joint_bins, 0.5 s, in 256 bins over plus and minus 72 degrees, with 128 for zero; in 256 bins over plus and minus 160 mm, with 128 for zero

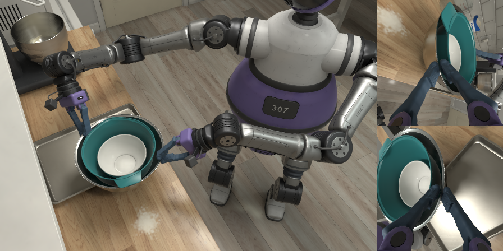R joints 22 68 11 82 -87 93 14, 485 -561 160, 47 43 -78, -16 -82 -55, 3. L joints 69 -17 -63 67 -126 54 -95, 502 -307 159, 27 -79 -55, 4 -56 83, 1. Torso joints 252. Camera 974 -87 970, -59 -18 -79, -29 96 0

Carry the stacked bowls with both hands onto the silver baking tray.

79 120 190 142 126 143 127 0 134 123 112 137 126 125 149 0 127
